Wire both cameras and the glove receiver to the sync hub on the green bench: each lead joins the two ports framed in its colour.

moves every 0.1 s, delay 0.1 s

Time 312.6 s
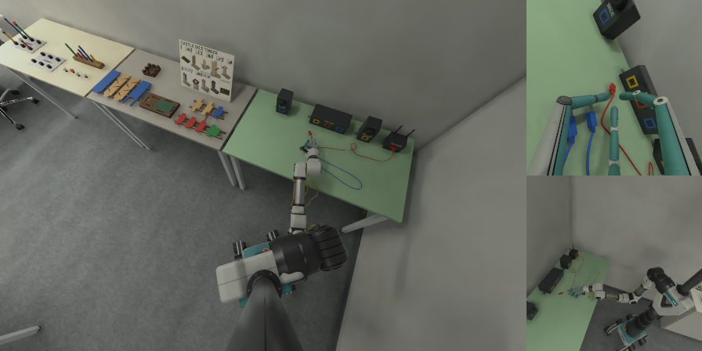C567 R577765426513542590589455508023t500482700i515509699m484509700e544751274

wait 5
R500498499
hold
hold
R503500508499498500500t500501500i499499500m502499500
R505501517498494499500t500511496i488493495m513492495
R508503526496490499500t500503500i498499500m502498500
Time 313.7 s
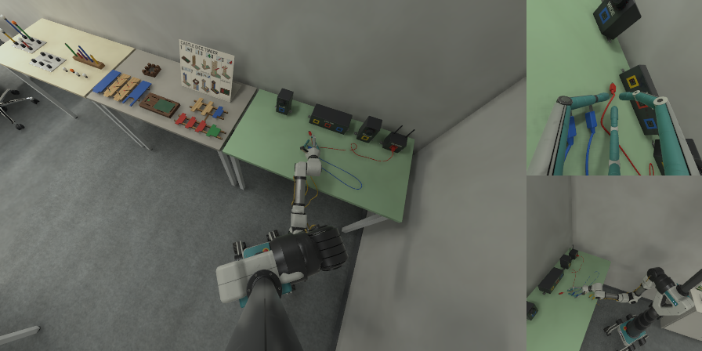C567 R578766427513542590589455509021t500483700i514508699m486509700e545751275

R509504529494486499500t500506498i492496498m508495497
R509507527493484499500t500516494i481489492m520489491
R508508523492483498500t500498501i503501501m497502501
R506509517494485498500
R504508511495488499500i507504503
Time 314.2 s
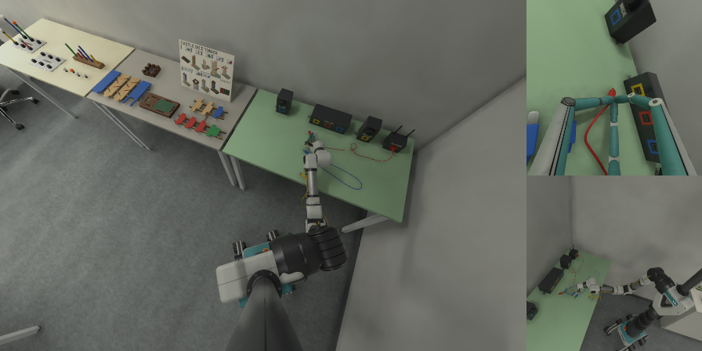C567 R580770438496549587584454529004t500491698i507504697m494504697e565747284

R502507506496492499500
R501506503497494499500e523490507
R500506501
R500506500
R499505499
